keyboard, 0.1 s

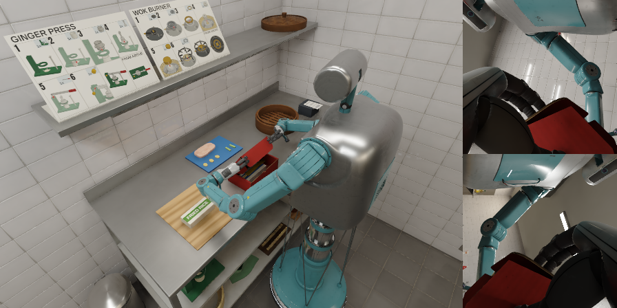R 154 857 1159, -77 28 -58, 22 -73 -65, 55, tips 15 12 124, 21 81 125, 4 82 125. L 3 858 990, 49 28 83, -67 73 15, 56, tips 16 -13 124, 21 -84 125, 4 -83 125. Base. Camera 1027, -4 62 78, 100 6 0

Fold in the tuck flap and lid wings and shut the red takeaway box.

R> r2 w2 i5 e1 j1 z5 L> a2 r2 s1 q2 j5 x2 middle 1 -1 0
